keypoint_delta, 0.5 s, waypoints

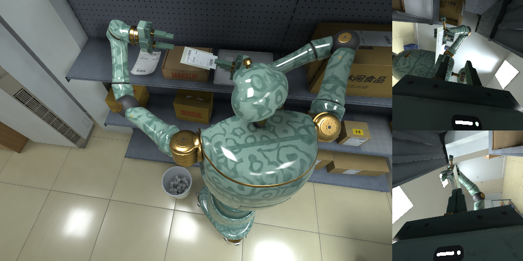R 57 633 678, -96 -21 18, -21 98 4, 0. L -127 539 701, 98 13 -15, 13 -99 -2, 37. Base. Camera 1932, -4 87 49, 100 5 0

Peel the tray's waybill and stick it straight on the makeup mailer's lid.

R500498500498497494497506495 L501507500 B500500500
